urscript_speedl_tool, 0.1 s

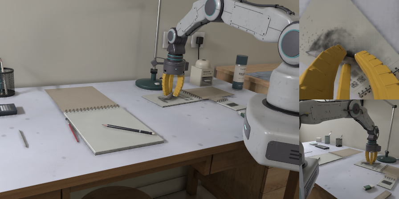R 118 380 1277, -2 100 3, -7 -3 100, 20. Camera 400, 2 31 95, 100 -7 0

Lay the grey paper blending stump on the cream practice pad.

speedl(in_tool([0.000, 0.000, 0.024, 0.00, 0.00, 0.00]), a=5)
rq_move(214)
